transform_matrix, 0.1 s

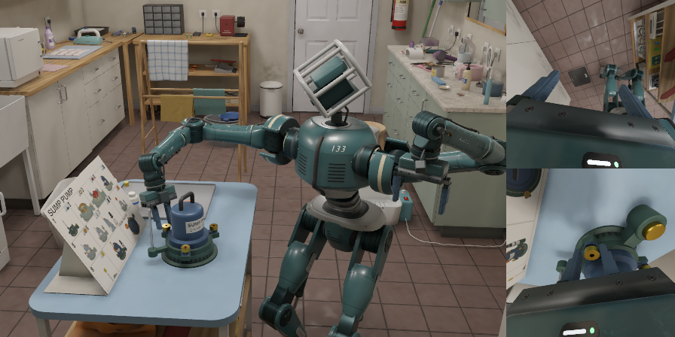R 497 -365 80, 6 29 -96, -98 21 0, 33. L 331 402 319, 0 0 -100, 0 -100 0, 110. Base. Camera 1560 783 924, -74 -55 -39, -59 80 0
right matrix: -0.205 -0.977 0.059 0.497 -0.934 0.213 0.285 -0.365 -0.291 0.003 -0.957 0.080; gripper: 0.033
left matrix: 1.000 0.000 -0.005 0.331 0.000 -1.000 -0.002 0.402 -0.005 0.002 -1.000 0.319; gripper: 0.110
base: 0.000 0.000 0.000

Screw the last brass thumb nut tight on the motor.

right matrix: 0.282 -0.955 -0.088 0.501 -0.913 -0.295 0.283 -0.364 -0.297 0.001 -0.955 0.080
